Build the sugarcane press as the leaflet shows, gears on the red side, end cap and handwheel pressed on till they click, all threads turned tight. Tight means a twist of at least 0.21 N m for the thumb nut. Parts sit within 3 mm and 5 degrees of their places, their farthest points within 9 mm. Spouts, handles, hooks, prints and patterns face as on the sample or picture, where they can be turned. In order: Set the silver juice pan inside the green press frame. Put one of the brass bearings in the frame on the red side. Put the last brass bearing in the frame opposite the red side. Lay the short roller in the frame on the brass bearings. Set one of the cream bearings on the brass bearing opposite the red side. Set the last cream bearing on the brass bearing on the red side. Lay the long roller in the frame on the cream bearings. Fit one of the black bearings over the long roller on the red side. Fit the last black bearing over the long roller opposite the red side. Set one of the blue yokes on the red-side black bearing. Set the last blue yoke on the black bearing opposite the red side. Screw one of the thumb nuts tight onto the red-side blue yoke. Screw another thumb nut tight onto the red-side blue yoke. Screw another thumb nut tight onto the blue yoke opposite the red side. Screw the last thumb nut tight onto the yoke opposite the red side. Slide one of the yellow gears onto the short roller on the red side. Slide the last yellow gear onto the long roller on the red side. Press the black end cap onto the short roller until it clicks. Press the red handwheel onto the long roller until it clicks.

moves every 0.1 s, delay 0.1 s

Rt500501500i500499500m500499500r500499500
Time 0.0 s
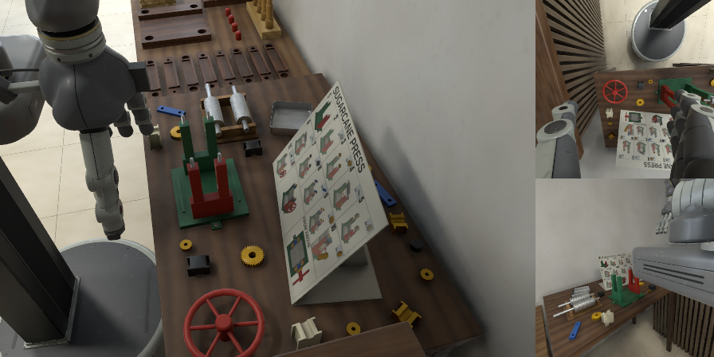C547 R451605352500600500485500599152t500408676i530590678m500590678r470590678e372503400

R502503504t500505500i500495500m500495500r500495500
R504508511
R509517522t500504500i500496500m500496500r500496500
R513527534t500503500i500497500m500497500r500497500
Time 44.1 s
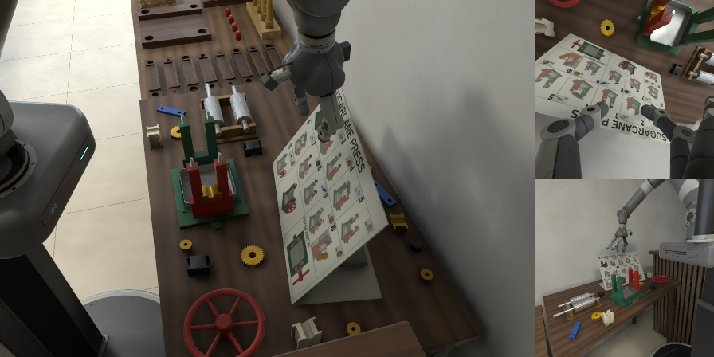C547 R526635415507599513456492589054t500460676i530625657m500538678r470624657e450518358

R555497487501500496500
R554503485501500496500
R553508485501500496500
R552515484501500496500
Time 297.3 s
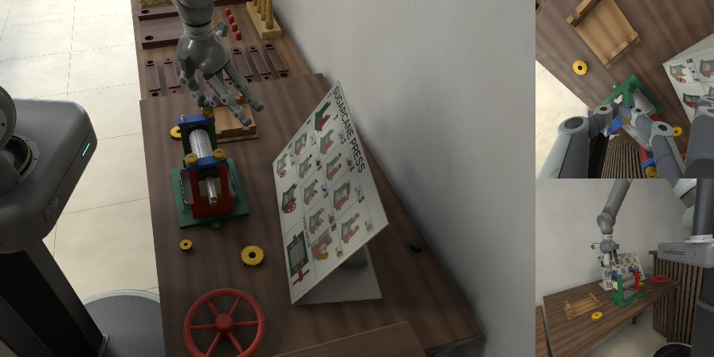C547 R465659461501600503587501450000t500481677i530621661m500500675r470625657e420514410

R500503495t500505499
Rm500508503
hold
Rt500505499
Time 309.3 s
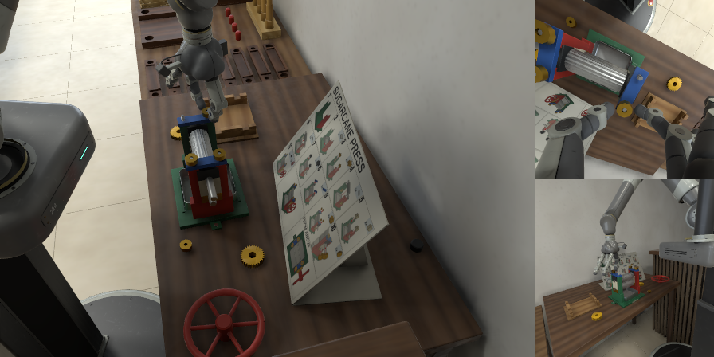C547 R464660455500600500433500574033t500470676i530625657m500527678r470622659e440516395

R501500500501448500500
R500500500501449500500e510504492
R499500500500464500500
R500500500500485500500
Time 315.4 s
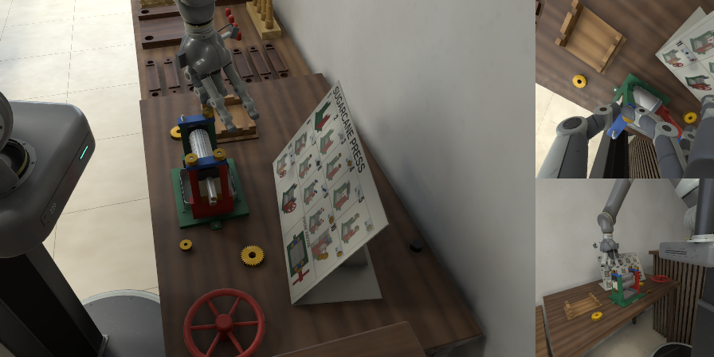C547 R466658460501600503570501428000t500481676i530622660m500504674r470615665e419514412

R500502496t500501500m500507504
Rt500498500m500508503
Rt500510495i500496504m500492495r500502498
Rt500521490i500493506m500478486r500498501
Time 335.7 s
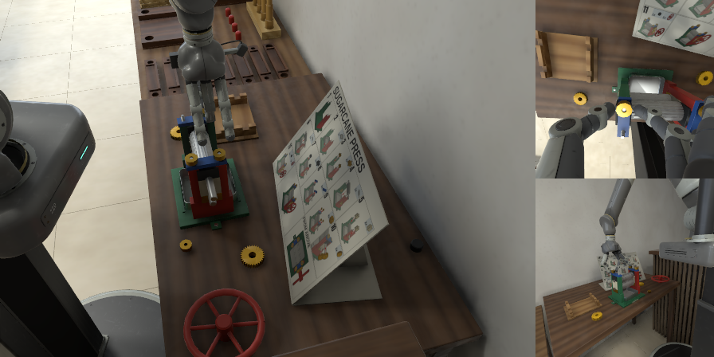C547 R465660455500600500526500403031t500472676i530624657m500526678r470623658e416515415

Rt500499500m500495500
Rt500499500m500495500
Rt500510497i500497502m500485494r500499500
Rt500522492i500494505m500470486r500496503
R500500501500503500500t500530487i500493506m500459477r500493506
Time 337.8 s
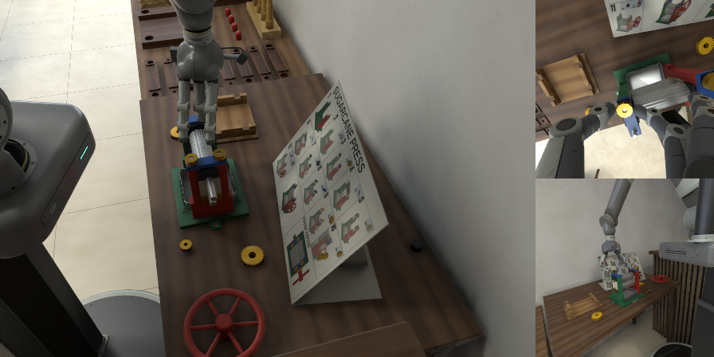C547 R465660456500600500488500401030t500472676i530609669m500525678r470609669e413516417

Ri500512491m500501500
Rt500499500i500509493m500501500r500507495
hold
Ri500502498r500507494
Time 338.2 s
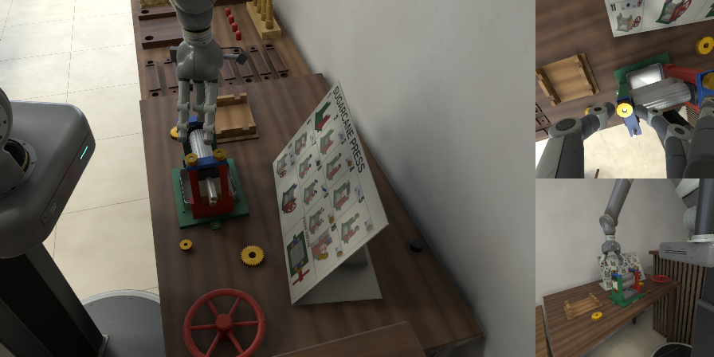C547 R465660456500600500488500401032t500471676i530623658m500527678r470614666e413516417

Rr500505496
Rt500504500m500496500r500509492
Rt500505500m500495500
R501500499i500503497m500495500
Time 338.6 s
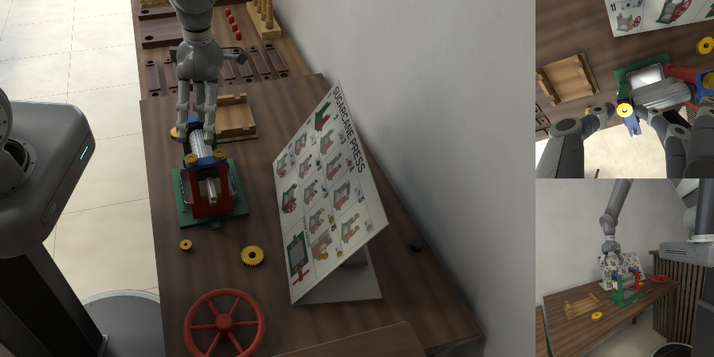C547 R465660456500600500488500401029t500473676i530622660m500525678r470620662e413516417

Rt500505500m500495500r500504496
Rt500499500m500495500
Rt500505498i500503497m500492497r500503497
Rt500516494i500499500m500476490r500501499
R500501500t500527488i500496503m500463480r500497502
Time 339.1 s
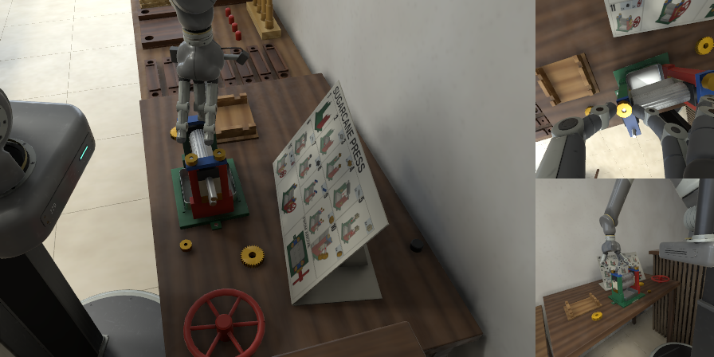C547 R465660455500600500488500401022t500475676i530621660m500521678r470620661e413516417

Rt500529487i500494505m500460478r500494505
R500499500t500529487i500495504m500459478r500493505
Rt500528487i500496503r500495503
Ri500496502r500496503
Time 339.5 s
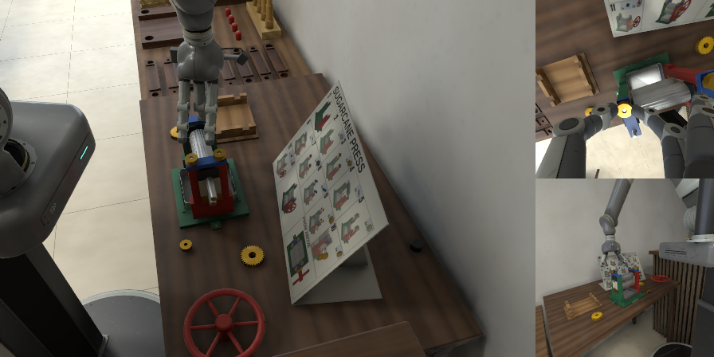C547 R465660455500600500488500401019t500477675i530613667m500520677r470613667e413516418

Ri500497502r500494504
Ri500498501r500493504
Ri500495503r500498501
Ri500495503r500498501
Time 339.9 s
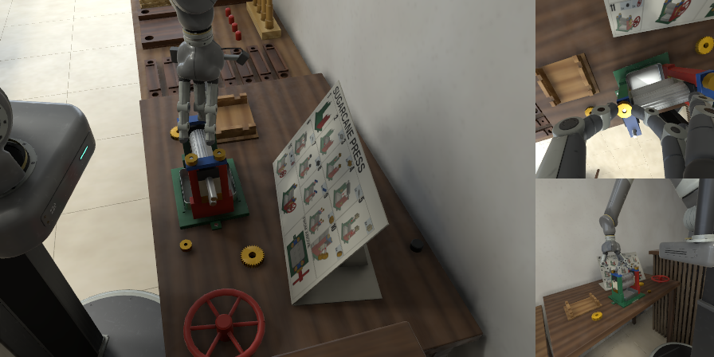C547 R465660455500600500488500401019t500477675i530608670m500520677r470604672e413516418

Ri500495503r500496502
hold
R499498500
Ri500498501r500497501
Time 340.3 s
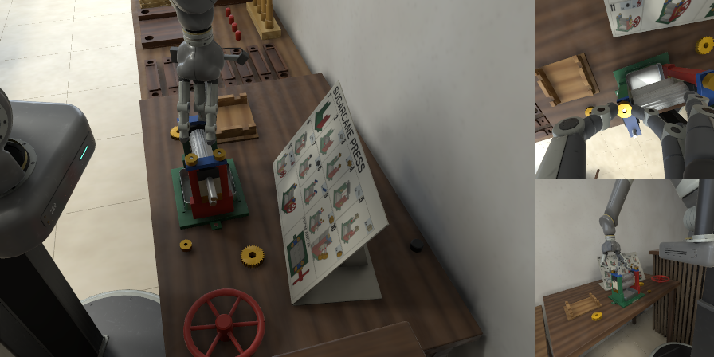C547 R465660455500600500488500401019t500477675i530603673m500520677r470602673e413516418

hold
Ri500498501r500497501
Ri500498501r500496502
R499498500500505500500
R499498500500515500500
R499498500501517500500
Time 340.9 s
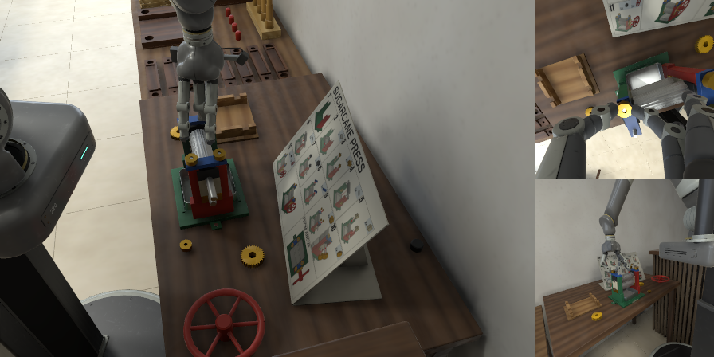C547 R465660455500600499485499401019t500477675i530601674m500520677r470596676e412516418

R500498500501509500500
hold
R500499500500501500500
hold
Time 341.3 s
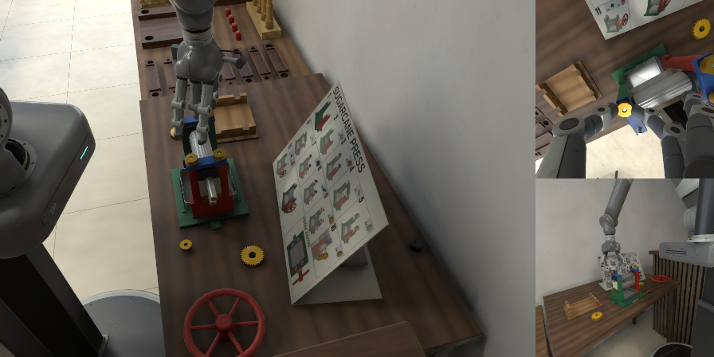C547 R464660456500600500470500405019t500477675i530600674m500520677r470595676e411516419

hold
R501498500500508500500
R500498500500514500500
R500499500501510500500
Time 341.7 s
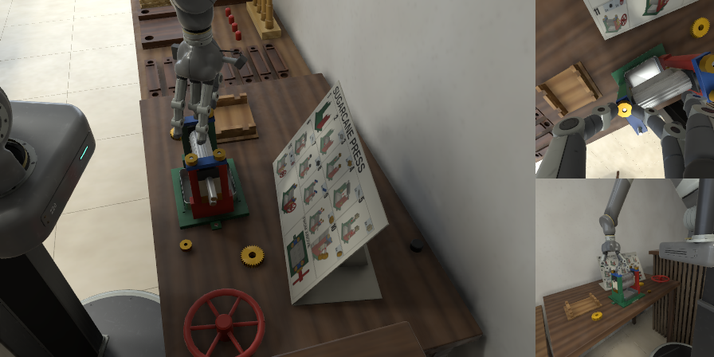C547 R465660456500600499466499406019t500478675i530600674m500520677r470595676e411516419

hold
hold
R500498500t500521491i500499500m500468484
Rt500507498m500488496
R500498500500502500500t500499500i500501500m500501500
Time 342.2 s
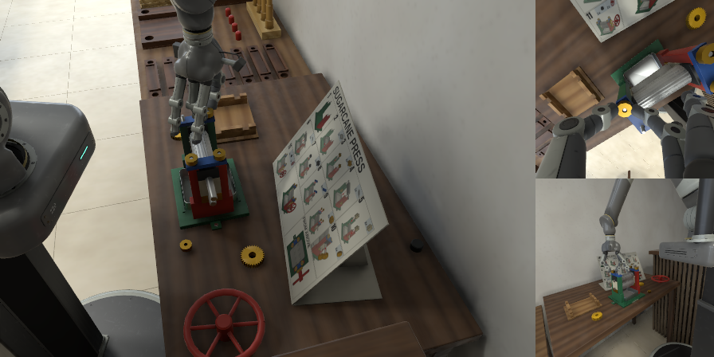C547 R465660456500600500459500409019t500478675i530600674m500520678r470595676e410516419

Rt500498500i500501500m500502500
R500496499500499500500t500497500m500502500
R500491498500496499500t500496500m500503500
R502478493499491499500t500494500i500512493m500506500r500514492
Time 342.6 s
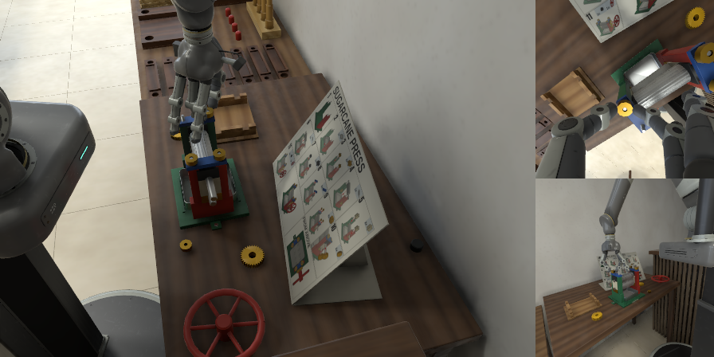C547 R465659456500600500459500409025t500475675i530601674m500523678r470595676e410516419

R504467486499485498500i500513491r500522487
R508466471499479497500i500512492r500523486
R511473458499475497500i500513490r500516489
R513485452499474497500i500514489r500509492
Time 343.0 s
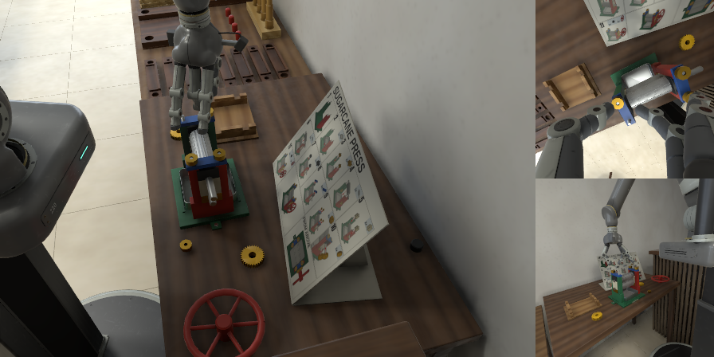C547 R467647449504600500480500402036t500470675i530610669m500529678r470614666e407509407

R513497451499473496500r500505495
R512505452499473496500t500499501i500505496r500503497
R511509453500474496500i500503497r500503497
R511512455500475496500r500503497
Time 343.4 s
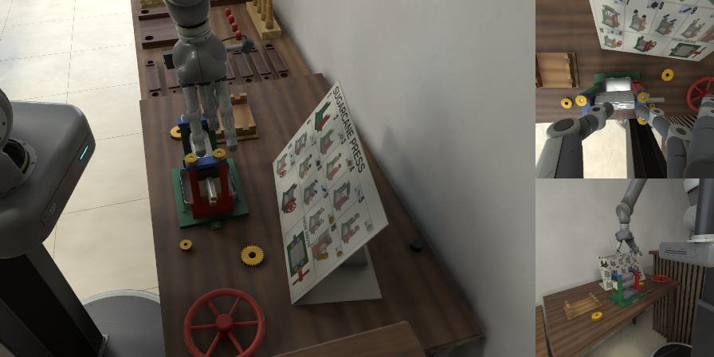C547 R472644428509600502521500402037t500469675i530623659m500529678r470619662e408503392

R509513459500476497500r500503497
R508513464501478497500r500503497
R506513468501481497500r500507494
R505513470501482498500
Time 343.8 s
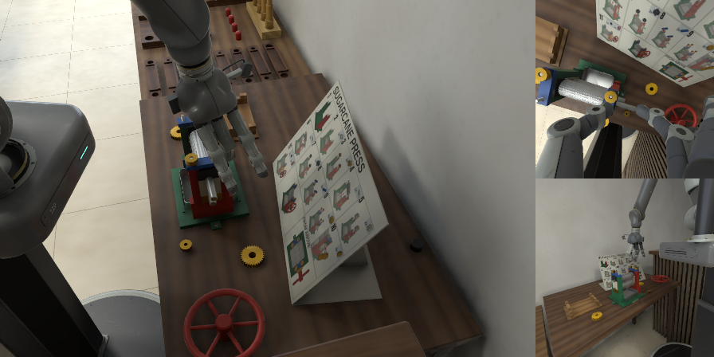C547 R476649411512599506551499414038t500468676i530624657m500529678r470618663e412502384

R504513473501483498500
R504513475501484498500
R503513476501485498500
R502513477502485499500
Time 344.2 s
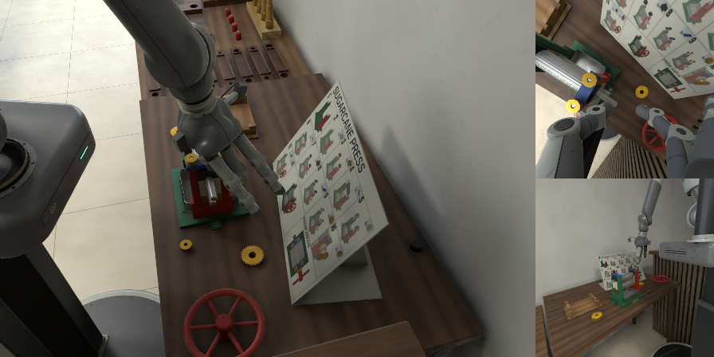C547 R478655399513598512572499431038t500468676i530624657m500529678r470624658e419503379

R502513479502485499500
R501515479502485499500e521506486
R500515479502486498500
R498518480502485499500
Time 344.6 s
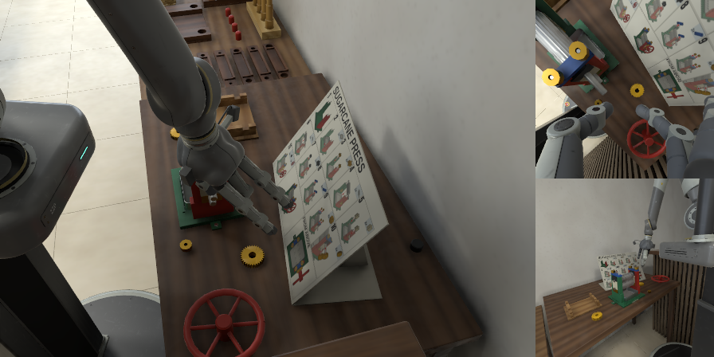C547 R479662388511598518587499452038t500468676i530624657m500529678r470625657e428505373

R496521481502484499500
R495523482502483499500
R490526485502482499500
R483532492503479499500
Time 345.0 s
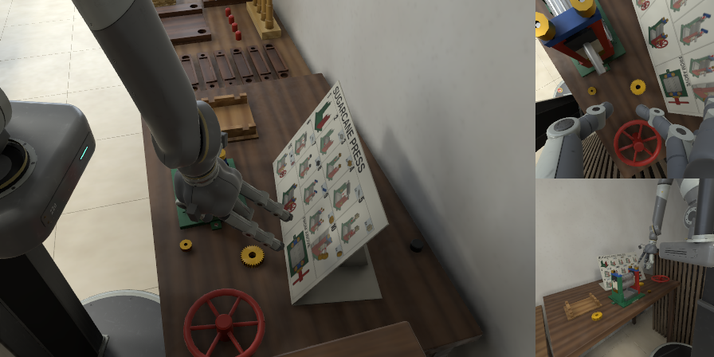C547 R477671380508597523596498474038t500468676i530624657m500529678r470625657e439511361

R476536499503477499500
R471537508504475500500
R468535516504475500500
R469532522503477500500
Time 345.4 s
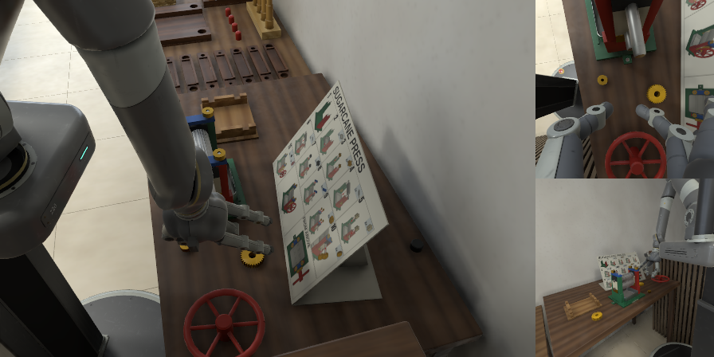C547 R469684379501596529600498503038t500468676i530624657m500529678r470625657e453524342

R474526521503481500500
R483518515502488501500
R490510508501494501500
R495506504500496500500
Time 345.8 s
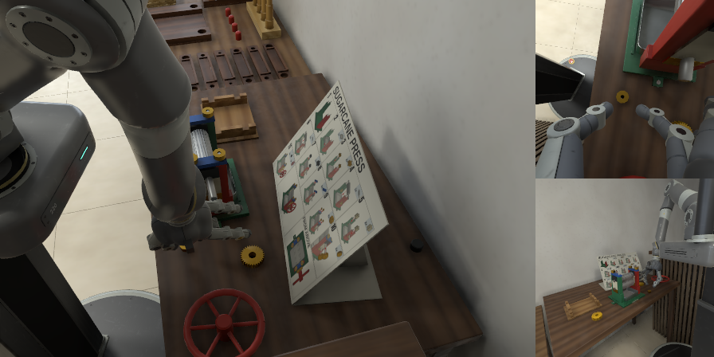C547 R456698388490594532593498536038t500468676i530624657m500529678r470625657e464539334

R497503503
R498501503500498500500
R499500502
hold
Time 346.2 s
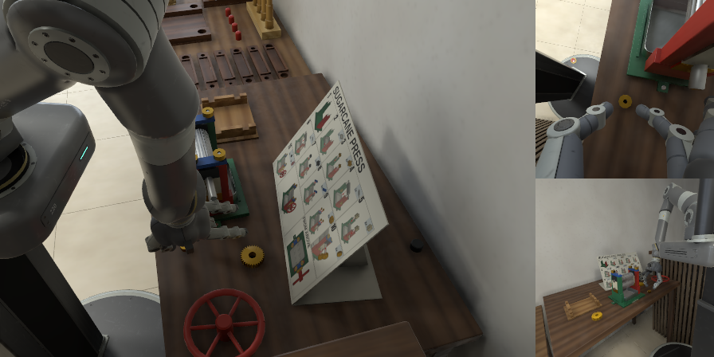C547 R455700389488594533592498539038t500468676i530624657m500529678r470625657e466542333

Ri500501499
R500499501
hold
R500501502
R500505503499500499500
R499510504498500499500
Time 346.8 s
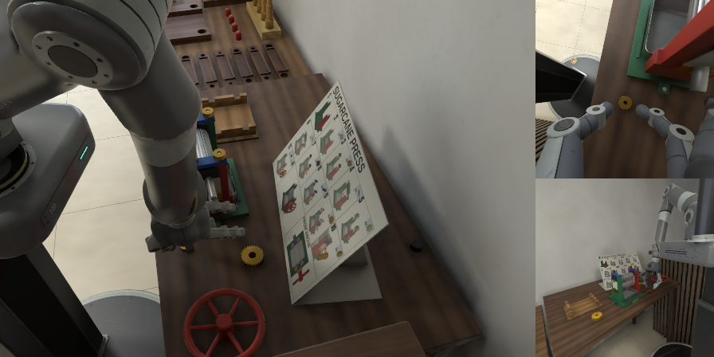C547 R455700390488594533592498540038t500468676i530625657m500529678r470625657e467542333

R499512504
R499512504
R499509502
R499505501
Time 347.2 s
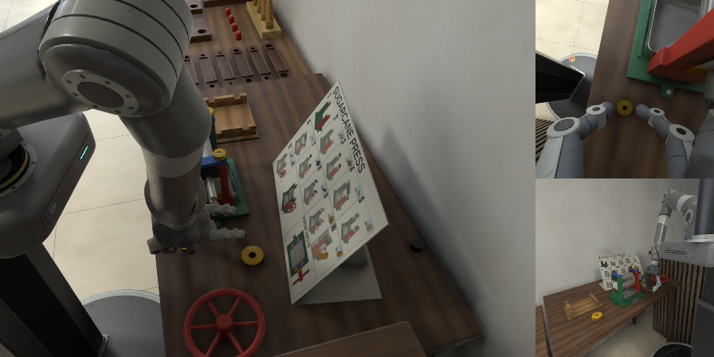C547 R454706392489594531592498540038t500468676i530625656m500529678r470625657e470549332

R499503501
R500502501
R500501500
hold
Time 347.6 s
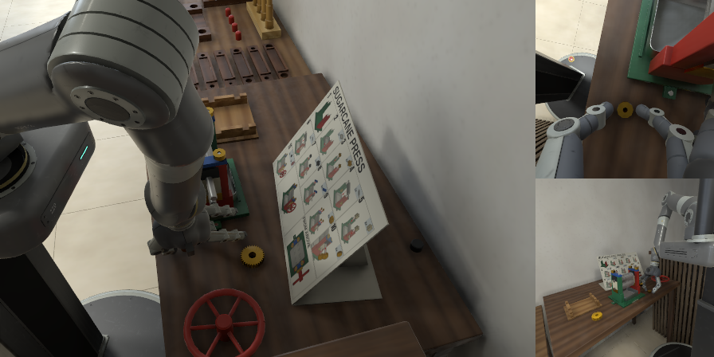C547 R454707392489594531592498540037t500469676i530625656m500529678r470625657e471551331

hold
hold
Rt500500499
hold
R500501500
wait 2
Rt500504501m500495500
hold
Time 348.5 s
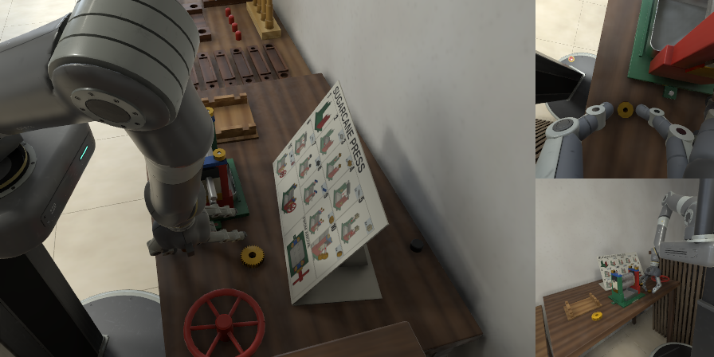C547 R454707392489594531592498540037t500469675i530625656m500529678r470625657e471552331

Rm500495500
R501501501t500505500m500495500
Rt500506500m500494500
Rt500506500m500494500
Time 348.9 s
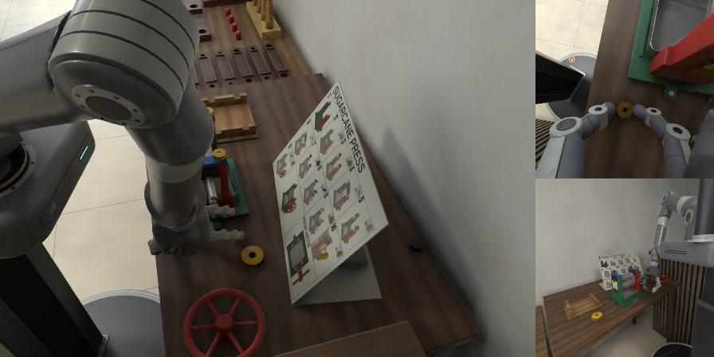C547 R454707392489594531592498540028t500472676i530625656m500523678r470625657e471551331

Rt500506500m500494500
Rt500508497i500498502m500489496r500499501
Rt500518492i500493506m500473487r500496504
Rt500528487i500493506m500460477r500492507
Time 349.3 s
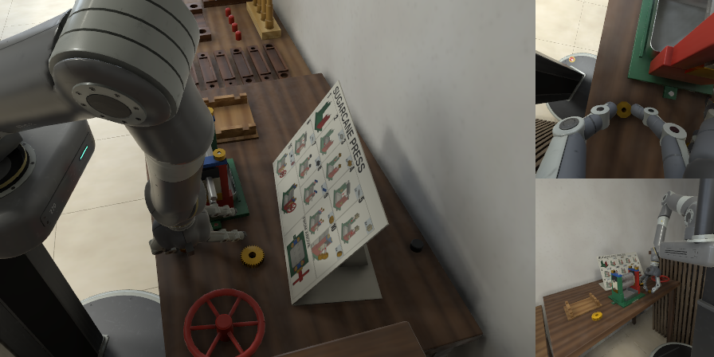C547 R454707392488594531592498540021t500475676i530624657m500520679r470624657e471551332

R501500499t500529486i500492506m500459476r500491507
R502498498i500492506m500458476r500492507
R504494496t500525489i500492506m500463480r500492506
R510488492t500519493i500492505m500470486r500492505
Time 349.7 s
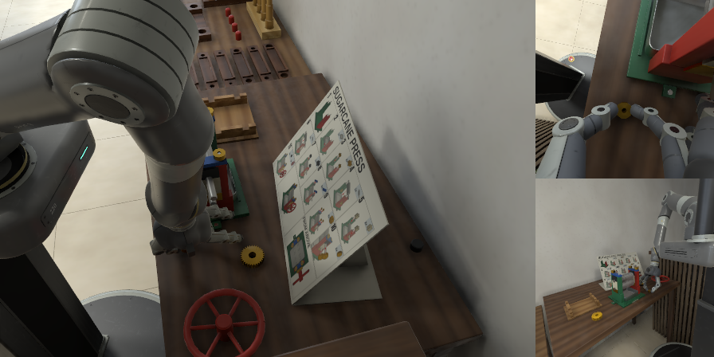C547 R455706391489594531592498540019t500477675i530615665m500519678r470614665e471551331

R517483489t500514496i500492505m500478491r500492505
R525478485500497500500t500515495i500492505m500477490r500492505
R531474485500493500500t500518493i500492505m500472487r500492505
R535472489500488500500t500522491i500492505m500468485
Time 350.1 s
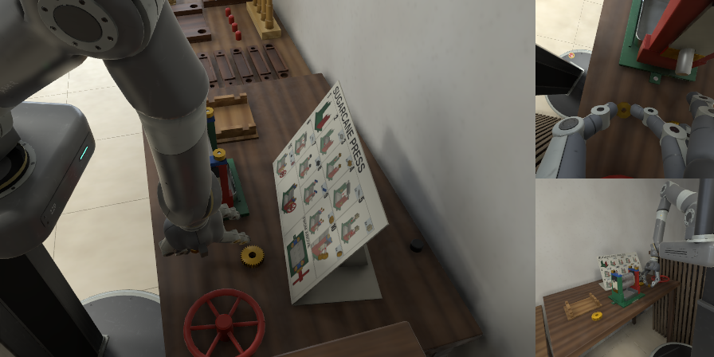C547 R463698386488594531590497543020t500476676i530605671m500519678r470605672e467539340

R536470492500483500500t500525489i500492504m500464481r500497502
R538468501500480501500t500528488i500495502m500460478
R538467511499477501500t500529487m500458476
R532470526499475500500i500498501r500501499
